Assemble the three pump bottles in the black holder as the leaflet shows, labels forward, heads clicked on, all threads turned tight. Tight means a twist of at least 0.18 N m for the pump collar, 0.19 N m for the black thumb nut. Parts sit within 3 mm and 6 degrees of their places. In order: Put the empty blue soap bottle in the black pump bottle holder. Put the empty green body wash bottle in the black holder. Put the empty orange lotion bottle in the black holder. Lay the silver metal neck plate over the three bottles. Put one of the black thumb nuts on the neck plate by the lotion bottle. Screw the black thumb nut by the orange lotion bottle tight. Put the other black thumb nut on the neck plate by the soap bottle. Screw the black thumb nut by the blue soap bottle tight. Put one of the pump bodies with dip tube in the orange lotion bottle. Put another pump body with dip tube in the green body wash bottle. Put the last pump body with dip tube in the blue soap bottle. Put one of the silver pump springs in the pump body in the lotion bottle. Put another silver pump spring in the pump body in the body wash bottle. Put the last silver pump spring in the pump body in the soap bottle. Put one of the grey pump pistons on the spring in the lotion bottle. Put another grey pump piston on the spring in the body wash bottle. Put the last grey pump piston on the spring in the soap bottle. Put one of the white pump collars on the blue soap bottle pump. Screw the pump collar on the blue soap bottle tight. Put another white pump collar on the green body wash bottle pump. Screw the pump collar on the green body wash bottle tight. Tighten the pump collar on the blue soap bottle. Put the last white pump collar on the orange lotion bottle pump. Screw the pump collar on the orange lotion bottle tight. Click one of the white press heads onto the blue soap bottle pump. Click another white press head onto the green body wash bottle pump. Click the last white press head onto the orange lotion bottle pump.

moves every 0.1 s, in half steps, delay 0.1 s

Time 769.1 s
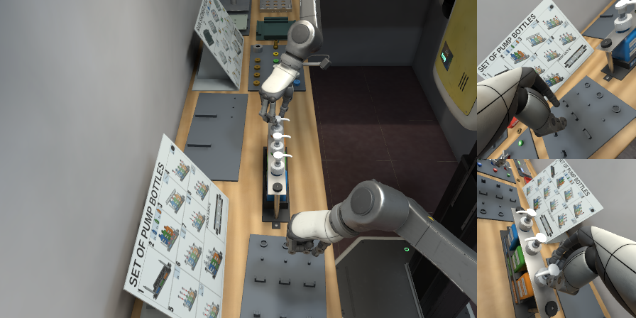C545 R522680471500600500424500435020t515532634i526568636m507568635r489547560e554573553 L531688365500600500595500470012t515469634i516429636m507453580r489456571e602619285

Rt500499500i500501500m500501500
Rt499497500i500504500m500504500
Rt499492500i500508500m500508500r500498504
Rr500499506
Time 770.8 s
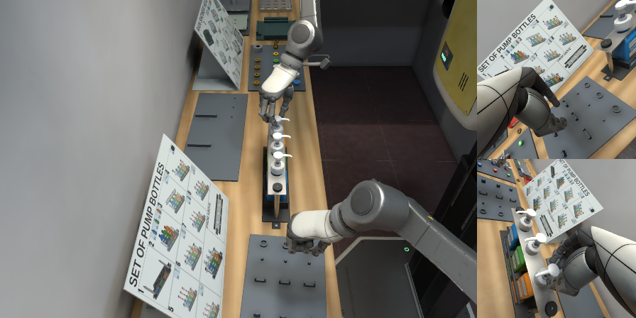C545 R522680470499600500424500435023t515530634i526570635m507569635r489543571e554573553 L531688365500600500595500470012t515469634i516429636m507453580r489456571e602619285

Rt501513497i499493498m500494498r501500497
Rt501517496i498492498m500493498
Rt501514496i499492498m500494498r500500497
R504496501t501514496i499491497m500493497r500500497e502502504
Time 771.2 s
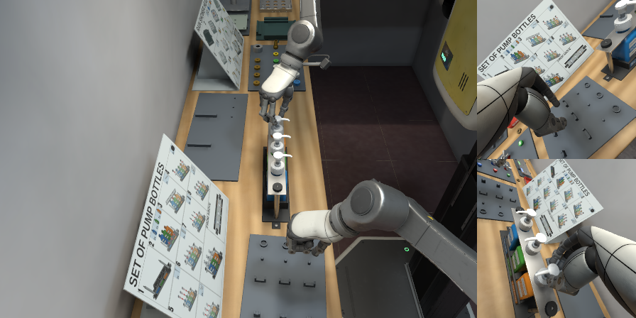C545 R522680470499600500424500435018t516533633i526568635m507567635r490544568e554573553 L531688365500600500595500470012t515469634i516429636m507453580r489456571e602619285

R504492501t501514496i499490497r500500497e505506507
R503492503t501514496r500500497e506508508
R503492503t501514496i498491498r500501497e505504507
Rt501514496r500501497e502500501
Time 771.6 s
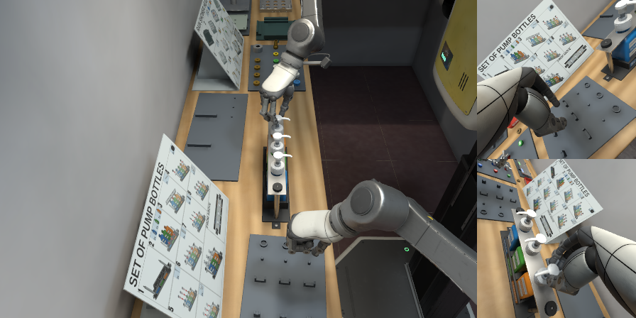C545 R522680471500600500424500435017t516533634i526567635m507566634r489544565e555574555 L531688365500600500595500470012t515469634i516429636m507453580r489456571e602619285

R502494501500500500500t501514496r500501497
Rt501515496m499494498r500501498
Rt501515496
Rt501515496r500502499
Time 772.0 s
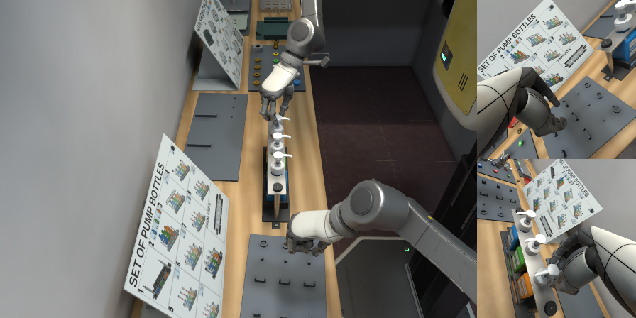C545 R522679471500600500424500435017t516533634i526568636m506566635r489545561e555574555 L531688365500600500595500470012t515469634i516429636m507453580r489456571e602619285

R503494503t500514496
R503492503t500514496
Rt500514496
Rt500514496
R503494500t500514496
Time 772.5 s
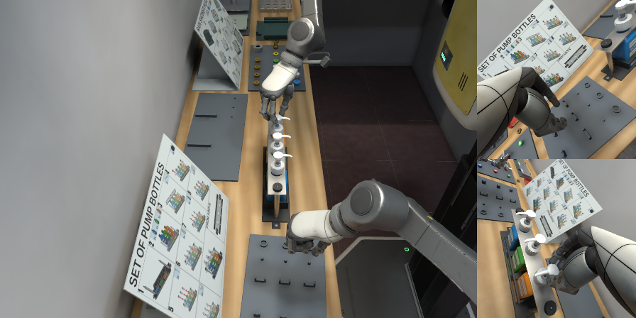C545 R522679471500600500424500435018t516533634i526568636m506566635r489547560e555574555 L531688365500600500595500470012t515469634i516429636m507453580r489456571e602619285

Rt500514496
R502496501t500516495i498489496m500492497
R502500501t500516495i498489497
R502504501t500516495
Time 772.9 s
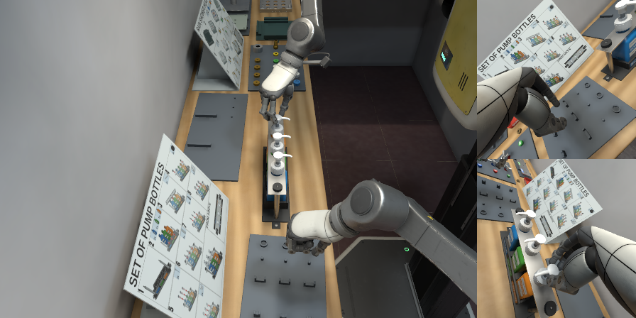C545 R522679471500600500424500435017t516533634i526567635m506565635r489547560e555574555 L531688365500600500595500470012t515469634i516429636m507453580r489456571e602619285

R503506503t500517495
R503506503t500517495
Rt500516495m500493498
Rt500516496
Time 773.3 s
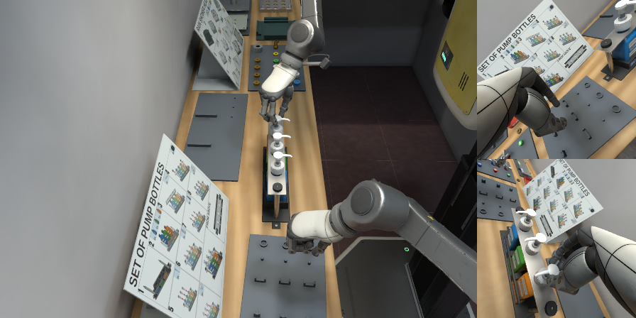C545 R522680471500600500424500435017t516533634i526567636m506565635r489547560e555575555 L531688365500600500595500470012t515469634i516429636m507453580r489456571e602619285

Rt500516496i499490497
Rt500515496i499491497m500494498
Rt500510497i499494498m500496498
Rt500502500i499499500m500499500
Rt500499500i499501500m500501500
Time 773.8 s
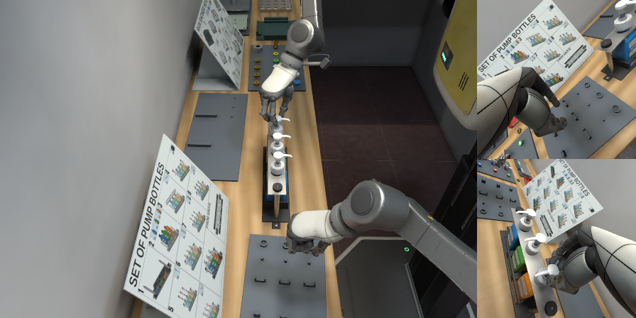C545 R522680471500600500424500435018t516532634i526567636m507565635r489547560e555575555 L531688365500600500595500470012t515469634i516429636m507453580r489456571e602619285

hold
Ri500501500m500501500
Rt500500499i500501500m500501500
Rt500497500i500504500m500504500
Rt499492500i500509500m500510500r500498504
Rt499491500i500509500m500512500r500499506
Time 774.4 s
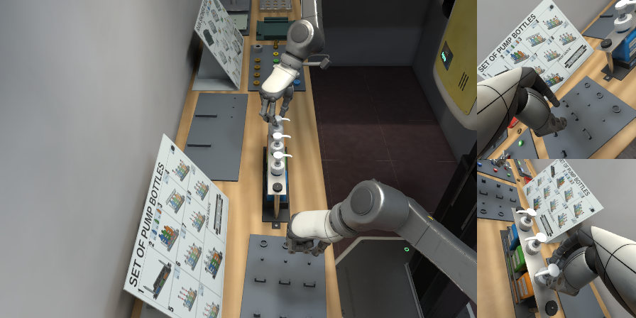C545 R522681471500600500424500435024t515529634i526571636m507569635r489547560e555576555 L531688365500600500595500470012t515469634i516429636m507453580r489456571e602619285

Rt499495500m500507500r500499506
Rt500499500i500502500r500499506
Rt500501500r500498505
hold
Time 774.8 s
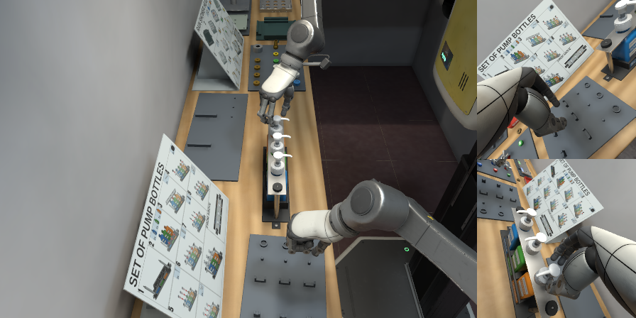C545 R522681471500600500424500435039t514523634i526578636m507578635r489544569e555576555 L531688365500600500595500470012t515469634i516429636m507453580r489456571e602619285

hold
R502478501i500499499r500500501
R506458505
R522438521
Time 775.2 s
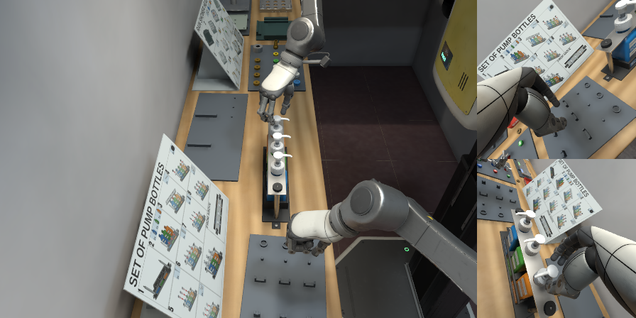C545 R522676471500600500424500435038t514523634i526577635m507578635r489544571e556572556 L531688365500600500595500470012t515469634i516429636m507453580r489456571e602619285

R542430541
R559440558
R567458567e584462555
R556474558e573472544
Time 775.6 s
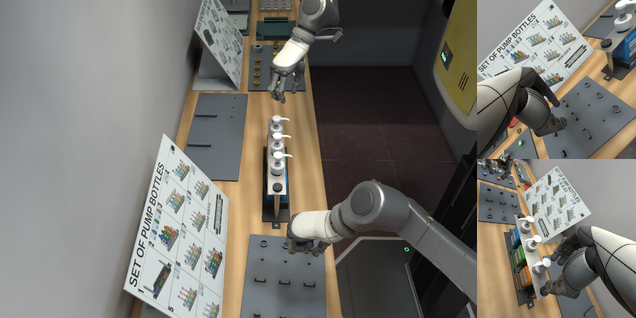C545 R533664482499600500424499435038t514523634i526577635m507578635r489544571e572561567 L531688365500600500595500470012t515469634i516429636m507453580r489456571e602619285

R537484539
R519492518
hold
hold
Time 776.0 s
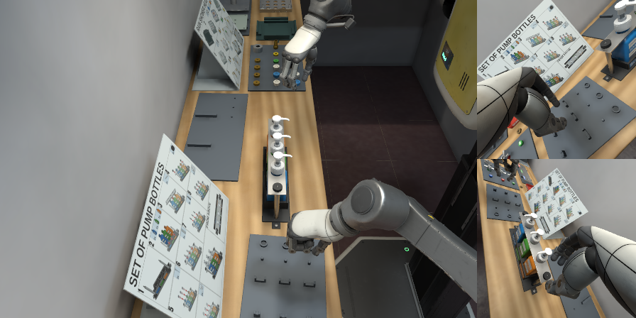C545 R538662487499600500424499435038t514523634i526577635m507578635r489544571e580559571 L531688366500600500595500470012t515469634i516429636m507453580r489456571e602619285

hold
hold
hold
hold
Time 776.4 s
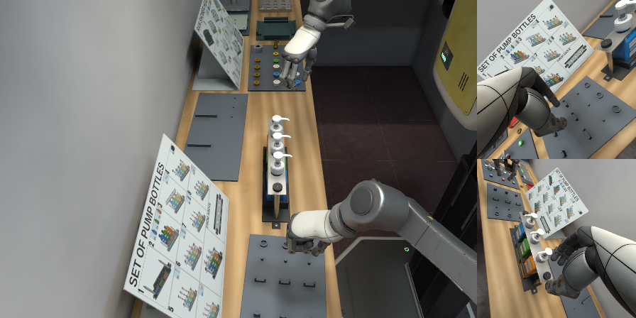C545 R538662487500600500424500435038t514523634i526577635m507578635r489544571e580559571 L531688366500600500595500470012t515469634i516429636m507453580r489456571e602619285

hold
hold
hold
hold
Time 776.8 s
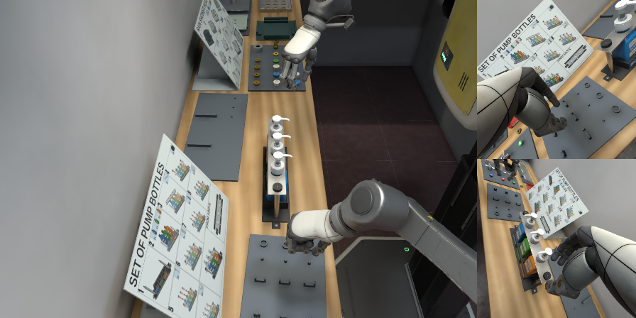C545 R538662487500600500424500435038t514523634i526577635m507578635r489544571e580559571 L531688365500600500595500470012t515469634i516429636m507453580r489456571e602619285

hold
hold
hold
hold
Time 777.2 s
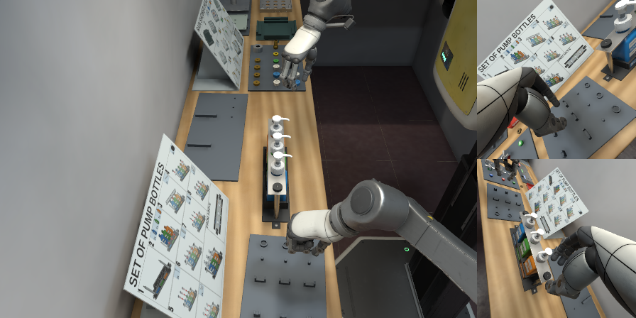C545 R538662487500600500424500435038t514523634i526577635m507578635r489544571e580559571 L531688366500600500595500470012t515469634i516429636m507453580r489456571e602619285

done
